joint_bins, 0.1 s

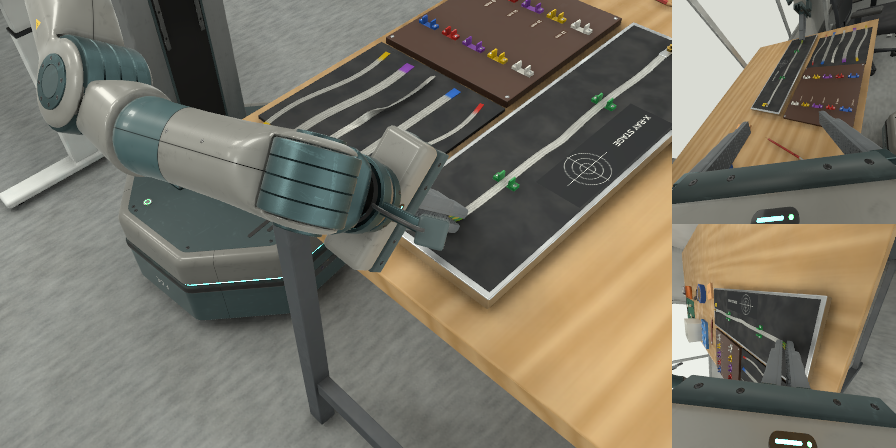R joints 60 28 -28 53 -96 94 17, 773 -244 837, 7 70 -71, -7 -70 -71, 7. L joints 28 52 6 111 91 -85 135, 605 362 983, 51 -64 -57, -86 -41 -30, 128. Torso joints 611. Camera 1043 -678 1394, -48 46 -75, 74 67 -6

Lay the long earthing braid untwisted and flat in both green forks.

129 131 128 129 129 130 128 20 128 128 128 128 128 128 128 255 128
